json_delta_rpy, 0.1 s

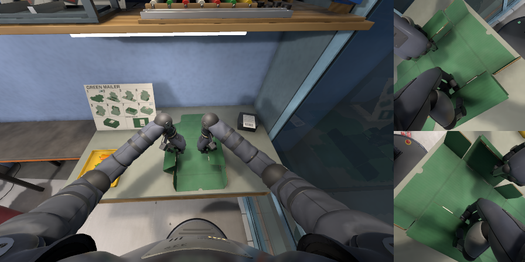R 494 -79 94, 3 -56 -83, -3 82 -56, 0, tips 17 36 105, 19 54 110, 6 45 63, -10 43 55, -22 42 51. L 484 122 98, -2 42 -91, -5 91 42, 0, tips 17 -36 106, 20 -52 109, 6 -45 62, -10 -43 56, -22 -41 51. Base. Head 0 50. Camera 127 0 704, 64 0 -77, 0 -100 0

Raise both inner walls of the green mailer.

{"right": {"position": {"x": 0.0, "y": -0.6, "z": 0.2}, "rotation": {"roll": 0.2, "pitch": 0.1, "yaw": 0.2}}, "left": {"position": {"x": 0.3, "y": 0.7, "z": 0.1}, "rotation": {"roll": -0.3, "pitch": -0.1, "yaw": 0.1}}}
